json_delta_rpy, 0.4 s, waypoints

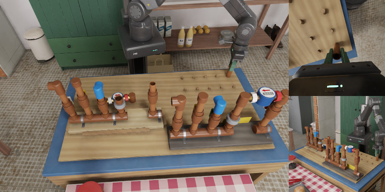R 485 386 79, 0 0 -100, -89 45 0, 24. Base. Camera 1144 -236 763, -65 14 -75, 25 97 -3

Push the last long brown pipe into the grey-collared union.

{"arm": {"position": {"x": -0.1, "y": -0.1, "z": 0.0}, "grip": 0.00}}
